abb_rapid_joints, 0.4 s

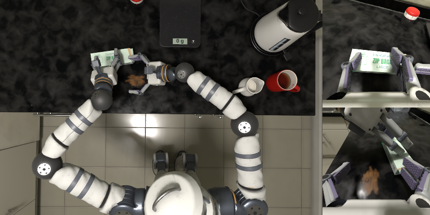R joints 130 -2 70 56 -13 -37 112, 527 219 46, 2 88 -47, 100 -3 0, 120. L joints -32 119 -116 108 58 57 75, 595 313 52, 76 8 -64, 21 -97 12, 75. Torso joints 323. Camera 385 110 959, 2 -2 -100, 1 -100 2
T_ROB_R: MoveAbsJ [130.1,-2.0,70.0,55.6,-13.2,-37.2,112.1], vmax, fine, tool0;
T_ROB_R: g_MoveTo 120.0;
T_ROB_L: MoveAbsJ [-32.2,119.3,-115.9,108.4,58.2,57.2,74.8], vmax, fine, tool0;
T_ROB_L: g_MoveTo 75.2;
Set_torso [323.2];

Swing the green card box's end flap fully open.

T_ROB_R: MoveAbsJ [129.7,-1.3,69.9,56.1,-13.1,-37.6,111.7], vmax, fine, tool0;
T_ROB_L: MoveAbsJ [-32.5,119.4,-116.1,108.1,58.5,57.0,74.7], vmax, fine, tool0;
T_ROB_L: g_MoveTo 75.0;
